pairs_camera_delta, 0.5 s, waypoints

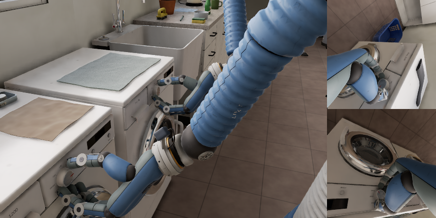R -8 -64 1174, -94 -15 31, -16 99 1, 41, tips 26 37 198, 36 105 200, 7 102 200, -22 98 194. L -215 164 706, -94 -15 30, 19 -98 8, 40, tips 26 -42 198, 37 -109 200, 7 -107 200, -22 -102 194. Camera 1137, 0 -89 -45

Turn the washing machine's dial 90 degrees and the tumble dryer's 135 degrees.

R: position x=+37 y=+6 z=-14 rotation rx=+0.0 ry=-0.2 rz=+0.0 grip=+33 thumb thumb_x=+0 thumb_y=-13 thumb_z=+0 index index_x=+0 index_y=+20 index_z=+0 middle middle_x=+0 middle_y=+21 middle_z=+0 ring ring_x=+0 ring_y=+27 ring_z=+0 | L: position x=+38 y=+7 z=-13 rotation rx=+0.0 ry=-0.1 rz=+0.0 grip=+34 thumb thumb_x=+1 thumb_y=+17 thumb_z=+0 index index_x=+0 index_y=-15 index_z=+0 middle middle_x=+1 middle_y=-18 middle_z=-1 ring ring_x=+0 ring_y=-23 ring_z=+0
